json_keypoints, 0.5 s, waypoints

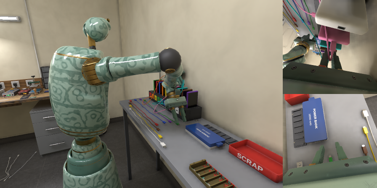R 482 -312 45, -1 -54 -84, -100 0 1, 36. L 619 -114 189, 0 -75 -66, 100 0 0, 11. Base. Camera 35 -956 406, 33 91 -26, 93 -35 -4
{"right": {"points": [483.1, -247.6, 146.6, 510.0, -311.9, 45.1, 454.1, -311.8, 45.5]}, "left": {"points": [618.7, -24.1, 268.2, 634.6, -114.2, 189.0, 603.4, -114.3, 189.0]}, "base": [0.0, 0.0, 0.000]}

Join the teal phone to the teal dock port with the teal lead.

{"right": {"points": [483.1, -247.5, 146.9, 510.0, -311.9, 45.4, 454.1, -311.7, 45.8]}, "left": {"points": [619.0, -18.3, 272.5, 640.1, -108.0, 192.8, 598.8, -108.1, 192.8]}, "base": [0.2, 0.0, 0.000]}
